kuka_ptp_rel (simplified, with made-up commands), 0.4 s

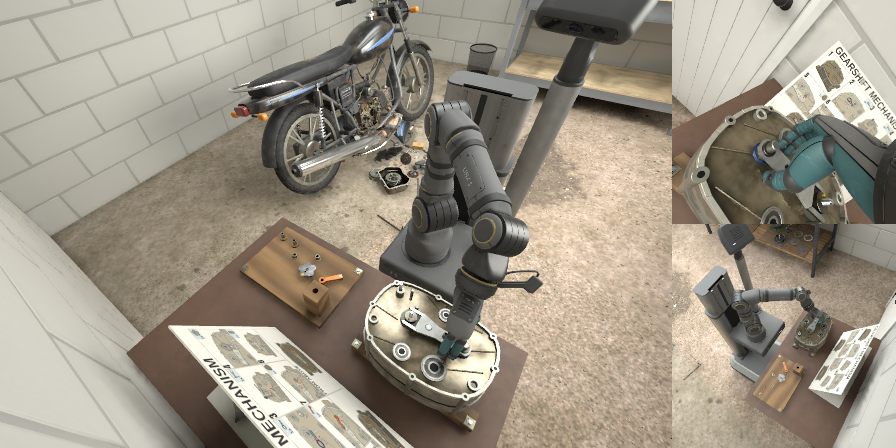R joints -52 -11 -14 110 -30 54 50, 402 192 116, 0 0 -100, 100 1 0, 34, tips 13 16 104, 17 62 105, 3 62 105. Torso joints 351. Base. Camera 700 189 695, -52 -44 -73, -60 79 -6

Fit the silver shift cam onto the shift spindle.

PTP_REL {A1 -1.44, A2 -10.29, A3 -2.58, A4 2.06, A5 -5.39, A6 2.39, A7 1.48}
GRIP(53.9)
SET_thumb({thumb_x -0.1, thumb_y -6.9, thumb_z 0.0})
SET_index({index_x 0.0, index_y 7.6, index_z 0.0})
SET_middle({middle_x 0.0, middle_y 8.0, middle_z 0.0})
SET_torso({t1 1.2})
